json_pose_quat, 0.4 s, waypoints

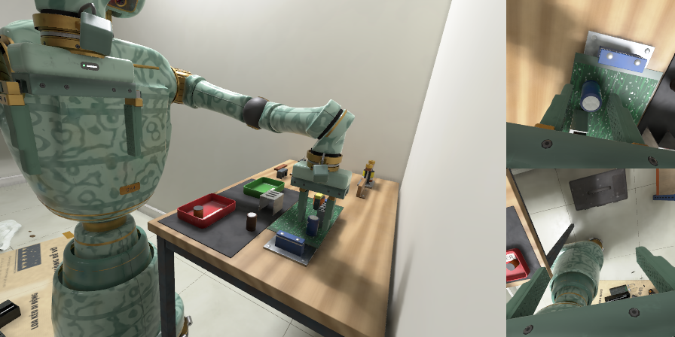R 426 -210 228, 0 0 -100, 0 -100 0, 110. L 645 117 67, 0 1 -100, -100 1 0, 44. Base. Camera 761 -361 316, -48 83 -29, 85 52 8
{"right": {"position": [0.426, -0.210, 0.228], "rotation": [0.000, 1.000, 0.000, -0.001], "gripper": 0.110}, "left": {"position": [0.645, 0.117, 0.067], "rotation": [0.003, -0.704, 0.711, 0.005], "gripper": 0.044}, "base": [0.000, 0.000, 0.000]}

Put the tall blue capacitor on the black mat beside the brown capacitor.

{"left": {"position": [0.645, 0.117, 0.066], "rotation": [0.003, -0.704, 0.710, 0.004], "gripper": 0.013}}
